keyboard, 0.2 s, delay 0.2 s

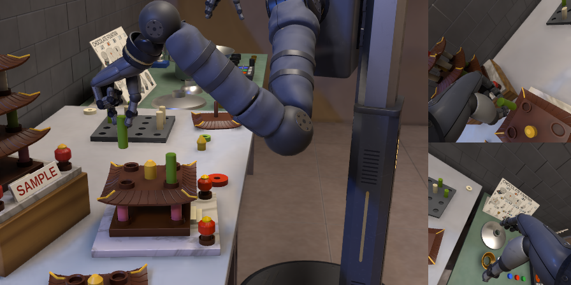R 36 224 1893, 0 100 0, -95 0 32, 96, tips 15 -12 123, 21 106 124, 4 106 125, -13 107 122, -28 104 102. L -182 320 1034, -1 100 0, 89 1 -45, 7, tips 15 -30 124, 16 -60 126, 7 -44 65, -10 -42 58, -21 -41 52. Base. Camera 540, 0 34 94, 100 0 0

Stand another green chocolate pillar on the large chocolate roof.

L> d6 f11 s18 x7
